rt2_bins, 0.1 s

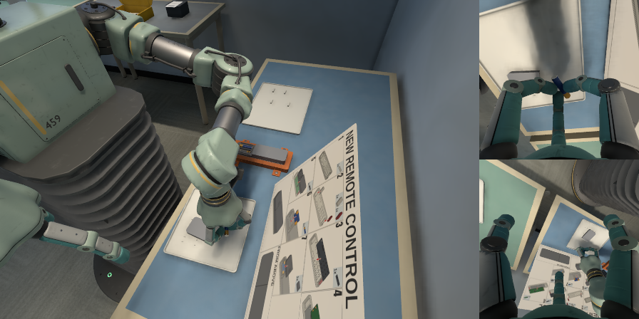R 374 -255 293, 0 0 -100, 0 100 0, 142, tips 0 -82 147, 71 41 147, -71 41 147. L 480 -35 47, 0 0 -100, 91 42 0, 9, tips 0 16 132, 9 -7 131, -9 -7 131. Base. Camera 647 -253 598, -30 59 -75, 92 39 -6

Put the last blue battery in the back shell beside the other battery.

0 128 128 128 128 128 128 0 128 128 128 128 128 128 128 128 128 127 131 130 128 128 131 255 128 128 128 128 128 128 128 128 128 128 128 128
